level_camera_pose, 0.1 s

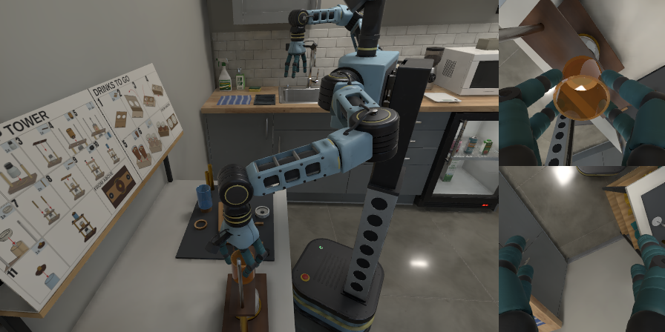R 209 241 1275, 0 100 0, -55 0 -84, 112, tips 19 -66 131, 19 66 131, -19 66 131, -19 -66 131. L -35 510 425, 2 100 0, -75 1 66, 38, tips 18 27 130, 19 -27 131, -19 -28 131, -19 28 131. Base. Camera 719, -2 50 86, 100 3 0
R552560569500600500445500416112t500500500i500500500m500500500r500500500 L491628356502600500425501566038t500500500i500500500m500500500r500500500 B500500500

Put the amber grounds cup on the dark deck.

L491629356502600500425501566023t500493499i500511497m500513497r500488497
